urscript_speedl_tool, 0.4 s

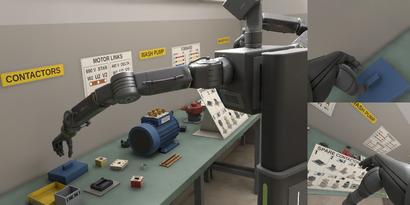R 442 167 1618, 0 100 0, -50 0 86, 81, tips 13 -10 103, 18 89 104, 3 90 105, -11 90 102, -24 88 86. L -412 497 1222, 0 100 1, 87 0 -49, 34, tips 12 -16 104, 20 -63 106, 5 -62 105, -9 -34 56, -18 -33 50. Base. Camera 599, -2 23 97, 100 7 0

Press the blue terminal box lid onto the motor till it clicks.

speedl(in_tool([0.000, 0.000, 0.000, 0.00, 0.00, 0.00]), a=5) # right
rq_move(0) # right
set_thumb([0.000, 0.000, 0.000]) # right
set_index([0.000, 0.000, 0.000]) # right
set_middle([0.000, 0.000, 0.000]) # right
set_ring([0.000, 0.000, 0.000]) # right
set_little([0.000, 0.000, 0.000]) # right
speedl(in_tool([0.002, 0.000, 0.034, 0.00, 0.00, 0.00]), a=5) # left
rq_move(147) # left
set_thumb([0.000, 0.000, 0.000]) # left
set_index([0.000, 0.000, 0.000]) # left
set_middle([0.000, 0.000, 0.000]) # left
set_ring([0.000, 0.000, 0.000]) # left
set_little([0.000, 0.000, 0.000]) # left
set_base([0.000, 0.000, 0.000])
